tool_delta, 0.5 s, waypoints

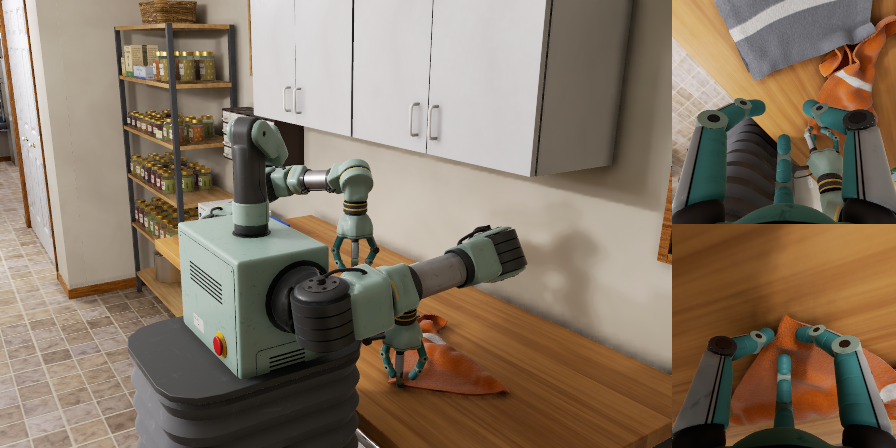R 158 747 1317, 2 100 8, 24 -8 97, 31, tips 0 -22 147, 21 12 147, -22 13 147. L 51 555 1510, 0 100 0, 88 0 47, 49, tips 0 33 147, 28 -16 146, -28 -16 147. Base. Camera 765, 0 28 96, 100 -1 0

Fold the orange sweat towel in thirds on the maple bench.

R500504502499500500483t500511500i492496500m506497500 L500500500500500500501t500500500i500500500m500500500 B500500500
